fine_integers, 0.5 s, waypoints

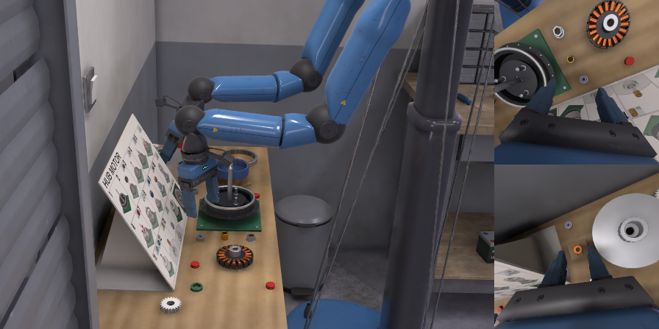R 616 -32 112, 46 6 -89, -15 -98 -14, 40. L 498 216 94, -13 0 -99, 59 80 -8, 76. Base. Camera 434 1633 838, -3 -91 -41, -100 2 3
61648,-3219,11204,-29408,2745,-7045,4020,49773,21551,9398,-9504,-28617,643,7561,0,0,0

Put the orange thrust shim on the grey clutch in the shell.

63390,-1541,5625,-29971,-1279,-8296,4020,50122,22981,4637,-261,-28992,47,7561,-7,-5,-4
